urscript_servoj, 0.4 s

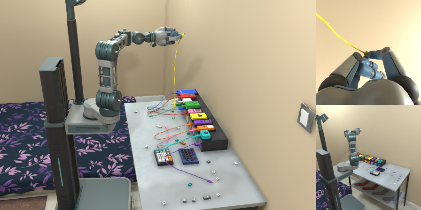R joints 54 -122 -5 101 52 -1 4, 563 168 599, 96 28 -4, 4 1 100, 0, tips 0 21 128, 9 0 153, 0 -19 95, -9 0 154. Torso joints 585. Base. Camera 322 -1707 1115, 6 89 -46, 100 -6 2
servoj([0.9449, -2.1330, -0.0942, 1.7682, 0.9031, -0.0254, 0.0777])
rq_move(255)
set_thumb([0.000, 0.021, 0.128])
set_index([0.009, 0.000, 0.153])
set_middle([0.000, -0.019, 0.095])
set_ring([-0.009, 0.000, 0.154])
set_torso([0.585])
set_base([0.000, 0.000, 0.0000])

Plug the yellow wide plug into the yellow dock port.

set_thumb([0.000, 0.027, 0.122])
set_index([-0.008, 0.000, 0.142])
set_middle([0.000, -0.023, 0.098])
set_ring([0.008, 0.000, 0.142])
set_base([0.000, 0.000, 0.0005])
